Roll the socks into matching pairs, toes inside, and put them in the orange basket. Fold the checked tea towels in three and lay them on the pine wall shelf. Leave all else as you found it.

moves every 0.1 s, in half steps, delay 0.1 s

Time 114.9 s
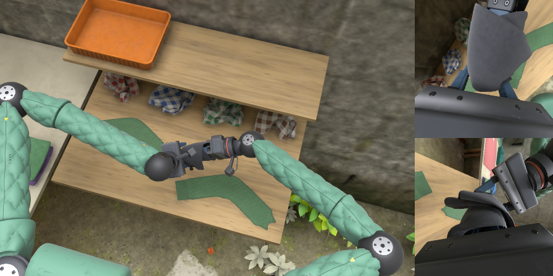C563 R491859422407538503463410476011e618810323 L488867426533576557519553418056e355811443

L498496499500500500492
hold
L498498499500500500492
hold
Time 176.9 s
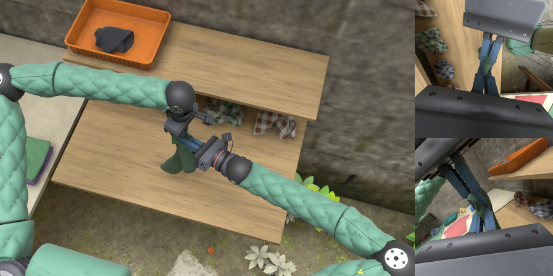C563 R485830423417505555554531578006e617785310 L488825423501600501444501417004e362777436

hold
hold
hold
hold
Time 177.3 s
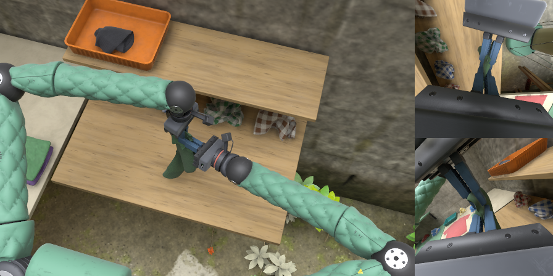C563 R485830423417505555554531578006e617785310 L488825423501600501444501417004e362777436

hold
hold
hold
hold
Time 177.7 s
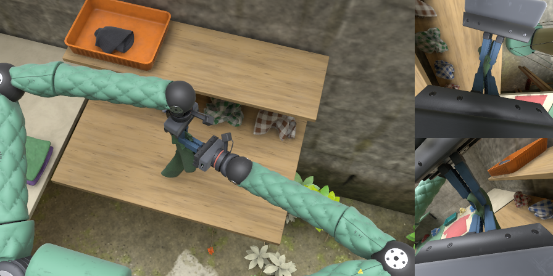C563 R485830423417505555554531578006e617785310 L488825423501600501444501417004e362777436

hold
hold
hold
hold
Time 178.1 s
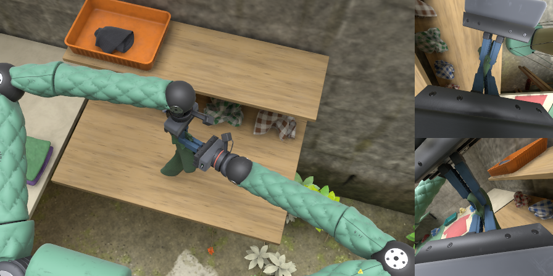C563 R485830423417505555554531578006e617785310 L488825423501600501444501417004e362777436

hold
hold
hold
hold
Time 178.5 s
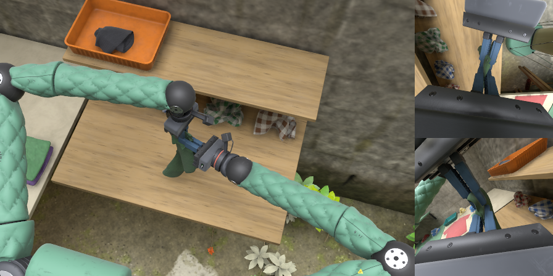C563 R485830423417505555554531578006e617785310 L488825423501600501444501417004e362777436

hold
hold
hold
hold
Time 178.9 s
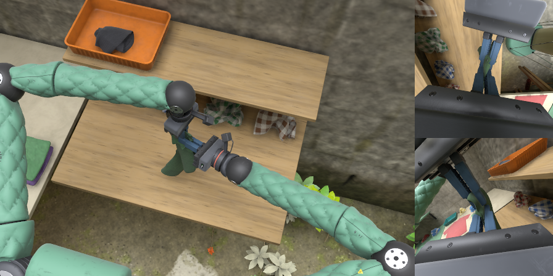C563 R485830423417505555554531578006e617785310 L488825423501600501444501417004e362777436

hold
hold
hold
hold
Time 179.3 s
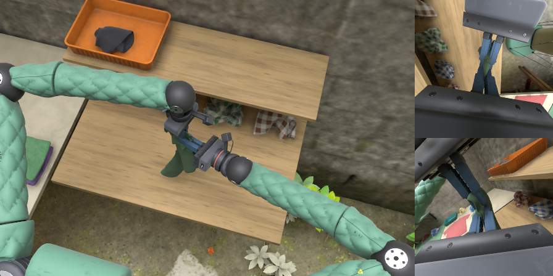C563 R485830423417505555554531578006e617785310 L488825423501600501444501417004e362777436

hold
hold
hold
hold
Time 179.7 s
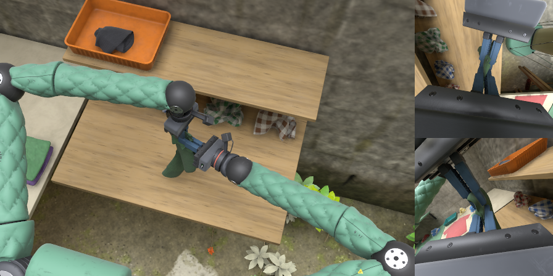C563 R485830423417505555554531578006e617785310 L488825423501600501444501417004e362777436

hold
hold
hold
hold
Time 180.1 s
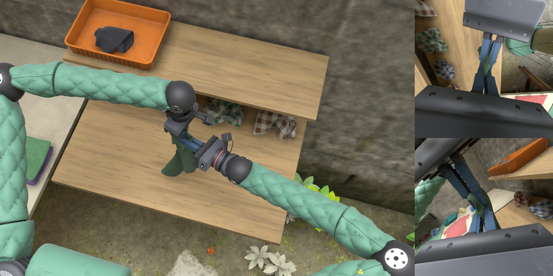C563 R485830423417505555554531578006e617785310 L488825423501600501444501417004e362777436

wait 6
L498498499500500500500
hold
hold
L494496495
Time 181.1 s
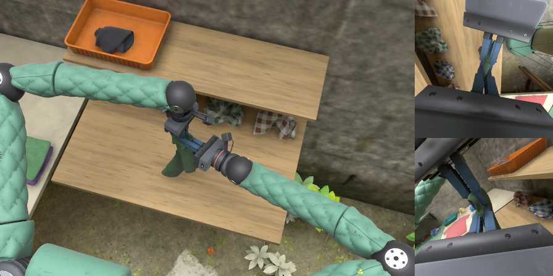C563 R486830423417505556554531578006e617785310 L488825423501600501444501417004e362777436

L498498499
L498498499
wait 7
L497496497500500500510
L494494494498500501508
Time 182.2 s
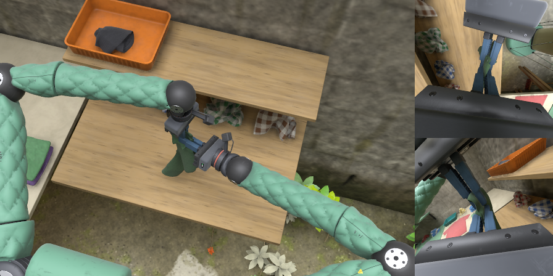C563 R486830423417505556554531578006e617785310 L488826423501600501444501417004e362778436

L493494492
L494494494
L496494495500500500525
L497488497
